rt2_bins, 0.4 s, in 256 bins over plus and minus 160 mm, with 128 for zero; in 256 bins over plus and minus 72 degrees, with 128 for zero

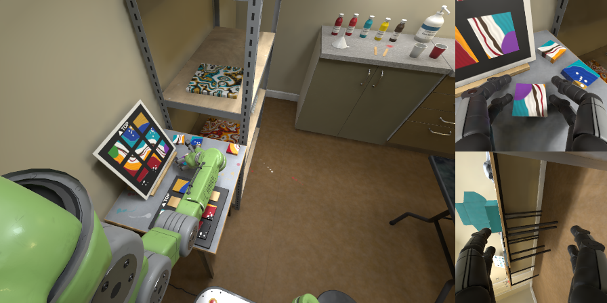R -13 -261 740, -90 -26 -36, 35 10 -93, 126, tips 18 -74 147, 18 74 147, -18 74 147, -18 -74 147. L 592 417 878, 30 73 -61, 92 -38 0, 65, tips 18 41 146, 18 -40 147, -18 -41 146, -18 40 147. Base. Head 20 51. Camera 104 27 1655, 59 22 -78, 35 -94 0

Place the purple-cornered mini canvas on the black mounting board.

0 128 128 128 128 128 128 0 128 128 128 128 128 128 128 128 128 128 128 128 128 128 128 128 128 128 143 128 124 128 128 132 128 128 132 128 128 124 128 128 128 128 128 128
